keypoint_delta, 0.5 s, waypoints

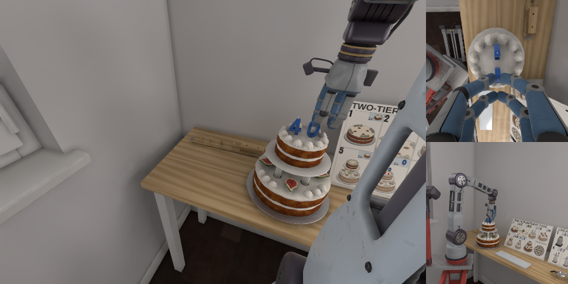R 288 225 422, -3 100 4, 37 -3 93, 5, tips 19 -9 147, 18 13 146, -18 6 146, -18 -6 145. Base. Head -26 34. Camera 507, 0 57 82, 100 0 0

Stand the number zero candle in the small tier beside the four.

R500499500498500496502500504t500497500i500502499m500502500r500498500
